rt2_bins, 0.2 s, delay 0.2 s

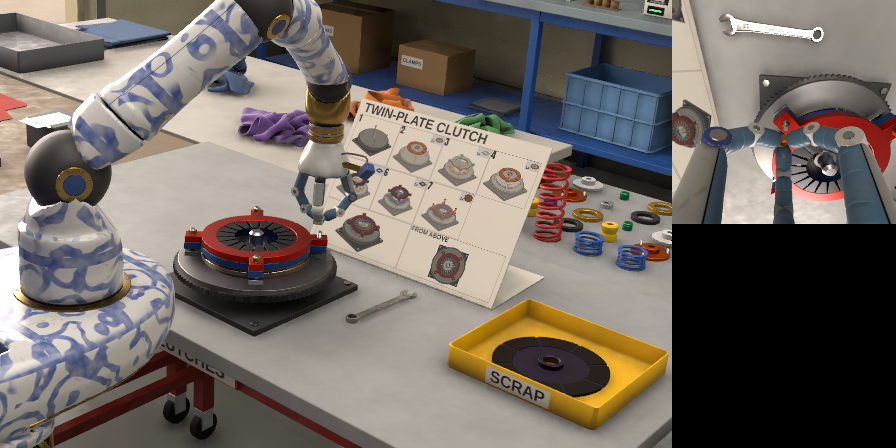R 570 -7 131, -1 0 -100, -90 44 1, 8, tips 0 -12 132, 10 6 131, -11 6 131. Base. Camera -734 -1134 822, 71 60 -37, 66 -75 6

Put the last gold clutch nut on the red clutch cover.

0 128 127 124 128 128 128 255 128 128 128 128 128 128 128 128 128 128 128 128
